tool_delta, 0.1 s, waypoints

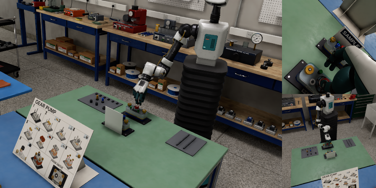R 72 778 1536, -1 100 0, -46 0 -89, 31, tips 15 24 124, 24 70 125, 6 69 125, -10 40 66, -22 39 59. Base. Camera 905, 4 43 90, 100 -9 0

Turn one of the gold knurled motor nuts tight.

R523504507500501476499t500499500i500500500m500500500r500500500l500500499 B500500500
